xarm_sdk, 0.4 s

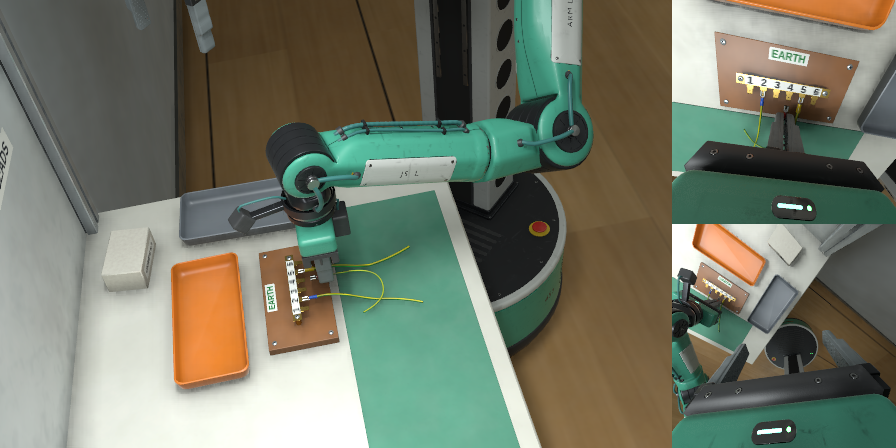R 577 -24 327, 0 0 -100, 0 -100 0, 110. L 630 221 37, 0 1 -100, -71 -70 0, 3. Camera 1160 776 912, -50 -49 -72, -59 79 -13
right.set_servo_cartesian([576.6, -23.9, 327.5, 179.9, 0.1, 0.0])
right.set_gripper_position(850)
left.set_servo_cartesian([630.1, 220.7, 37.1, -179.8, 0.4, -45.2])
left.set_gripper_position(24)

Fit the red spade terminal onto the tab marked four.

right.set_servo_cartesian([576.7, -24.0, 327.5, 179.9, 0.1, 0.0])
left.set_servo_cartesian([635.0, 215.5, 37.3, -179.8, 0.3, -45.2])
left.set_gripper_position(1)
